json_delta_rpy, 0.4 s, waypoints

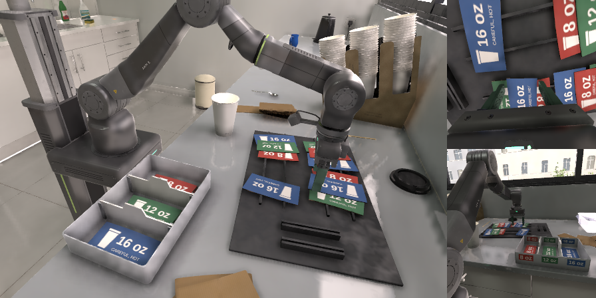R 727 -64 38, 0 0 -100, 3 100 0, 73. Base. Camera 630 -626 448, -22 80 -55, 96 29 4

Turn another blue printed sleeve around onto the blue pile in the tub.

{"arm": {"position": {"x": 0.8, "y": 1.7, "z": -11.2}, "grip": 0.63}, "base": {"forward": -0.1, "left": -0.2, "turn_left": 0.0}}
